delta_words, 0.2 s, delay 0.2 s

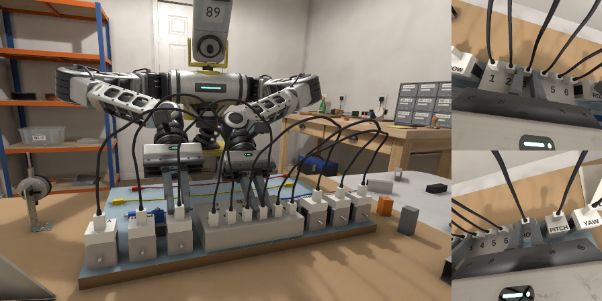R -75 185 376, 24 63 -74, -95 0 -31, 15. L 73 205 423, 24 64 -73, -95 0 -31, 15. Base. Camera 285, 1 22 97, 100 -3 0

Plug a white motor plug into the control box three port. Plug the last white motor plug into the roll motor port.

R down 2 tipaway 0 close 15 L down 2 tipaway 1 close 15 B500500500
